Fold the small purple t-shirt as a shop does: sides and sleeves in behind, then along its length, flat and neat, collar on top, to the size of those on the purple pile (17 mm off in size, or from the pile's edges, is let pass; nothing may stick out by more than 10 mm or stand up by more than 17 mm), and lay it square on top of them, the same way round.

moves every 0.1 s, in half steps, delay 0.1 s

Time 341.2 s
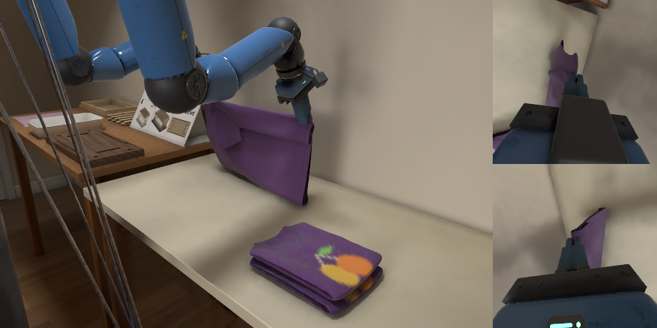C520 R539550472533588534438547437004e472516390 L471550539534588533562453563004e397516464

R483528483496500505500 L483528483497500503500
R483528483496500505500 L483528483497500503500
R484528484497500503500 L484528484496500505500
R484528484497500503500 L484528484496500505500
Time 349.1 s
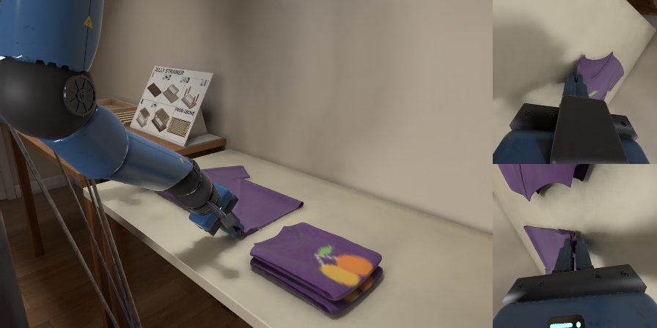C520 R497605430545576546446565446011e448513343 L429605497546577545554436554004e359512423

hold
R494496494 L496496494
R489492488 L489492490
R486488485 L486488487
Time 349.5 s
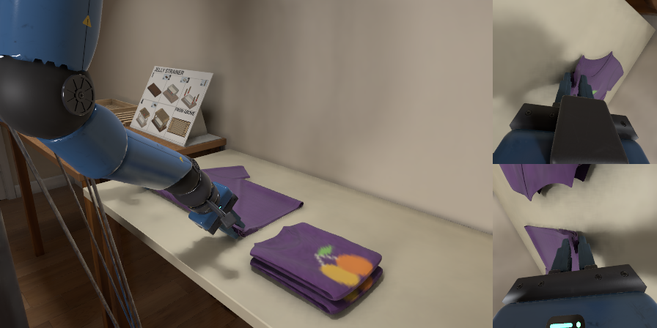C520 R497604430545576546446565446018e448512342 L429604497546577546554436554018e358512423

R484484486 L483484483
R484476484 L483476481
R486470485 L484470484
R490480492 L492480493
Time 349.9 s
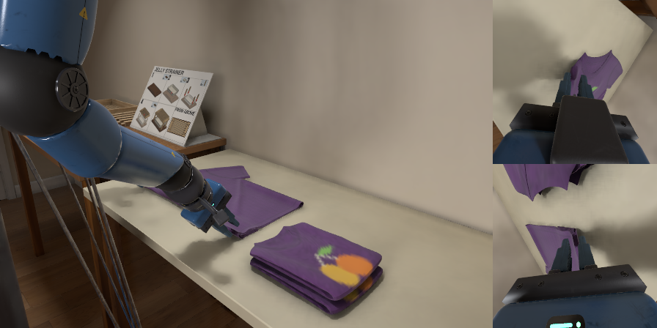C520 R493600426545576546446564446018e449510336 L425600493545577545554436554018e354509418

hold
L500500500
hold
hold
